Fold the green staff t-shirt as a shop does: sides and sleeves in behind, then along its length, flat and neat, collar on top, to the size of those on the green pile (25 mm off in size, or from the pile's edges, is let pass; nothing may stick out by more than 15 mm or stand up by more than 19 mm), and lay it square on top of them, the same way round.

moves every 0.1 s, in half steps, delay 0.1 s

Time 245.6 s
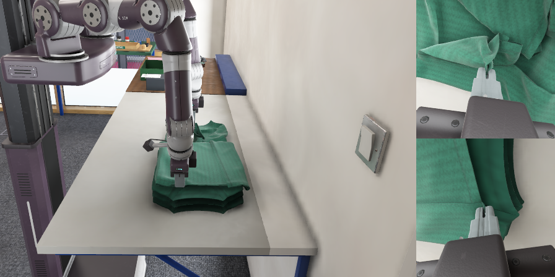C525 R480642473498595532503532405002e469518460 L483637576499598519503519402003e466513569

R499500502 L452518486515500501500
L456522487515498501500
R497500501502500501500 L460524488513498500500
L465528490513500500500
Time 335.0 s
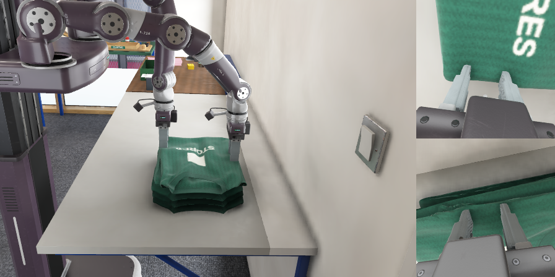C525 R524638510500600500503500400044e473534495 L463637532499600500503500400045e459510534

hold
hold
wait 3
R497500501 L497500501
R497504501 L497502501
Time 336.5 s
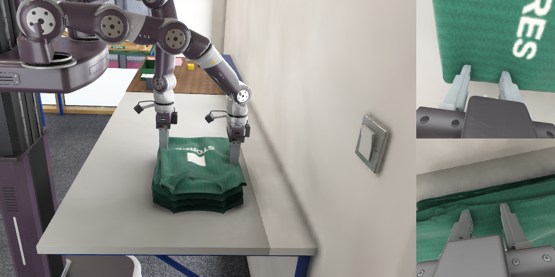C525 R524640510500600500503500400044e472537495 L463639532499600500503500400045e459512534

hold
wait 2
R498490499 L499486502
R498478499 L499474502
R498466499 L499464502
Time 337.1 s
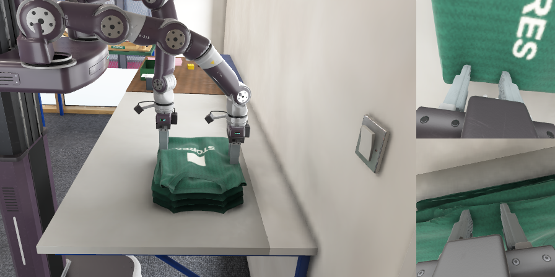C525 R524639510500600500503500400044e473535495 L463638532499600500503500400045e459510534

R494462500 L502462501
R494462498 L512464502
R492466493 L526472505
R482470477 L544478508e505488523
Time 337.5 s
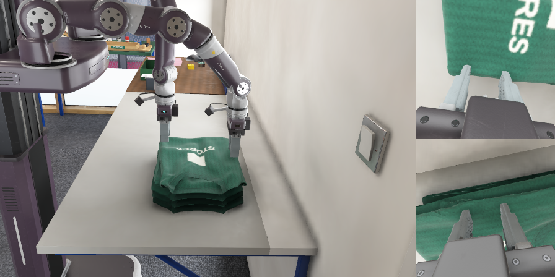C525 R523632510501600500503500400044e473527495 L465630533500600500503500400045e458503536

R470476463 L560484510e509496530
R461488453 L566494510e516512529
R462500451 L568502510
R469514460 L558512509
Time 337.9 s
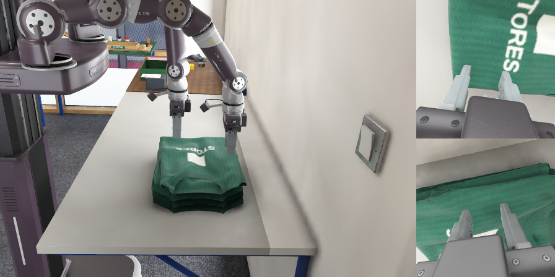C525 R517628502501600500504500400044e473517491 L478628535499600500503500400045e461504542

R478522471 L544518507
R486528487 L524526504
R491530495 L508530503
R496526499 L501528503
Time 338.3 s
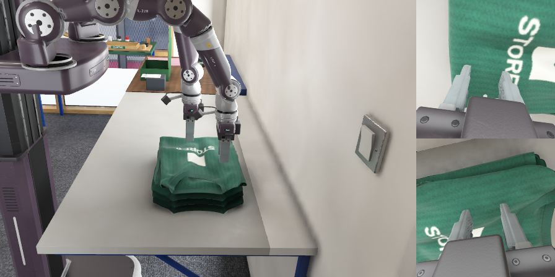C525 R514634497500600500504500400044e474520489 L486633536499600500503500400045e464511543

R498520499 L499524502
L498514499
R497502501
hold
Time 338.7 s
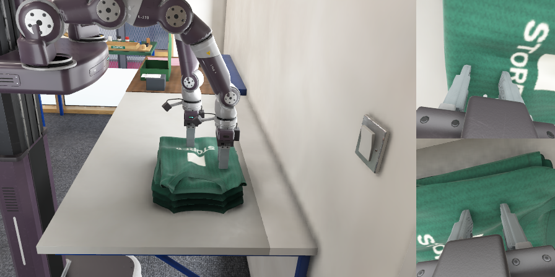C525 R514637497500600500504500400044e474522489 L486637536499600500503500400045e465514543

hold
L497498501
R498498499
L497500501
R498500499
R498502499 L497502501
